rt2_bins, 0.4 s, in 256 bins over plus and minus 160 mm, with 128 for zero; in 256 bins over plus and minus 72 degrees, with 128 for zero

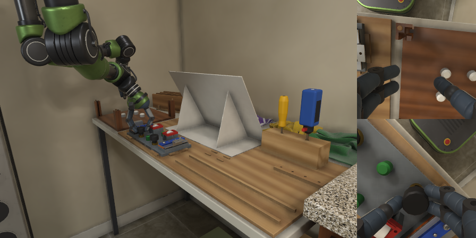R 387 49 59, -1 1 -100, -76 65 1, 25, tips 0 -24 145, 12 18 147, -12 18 146. L 425 284 166, 0 0 -100, 0 100 0, 44, tips 0 31 146, 12 -30 146, -12 -30 147. Base. Camera -18 -831 366, 54 80 -28, 82 -57 -5

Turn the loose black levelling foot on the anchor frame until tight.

0 128 128 128 128 128 52 233 128 128 128 128 128 128 128 128 128 128 128 128 128 128 128 166 128 128 128 128 128 128 128 128 128 128 128 128
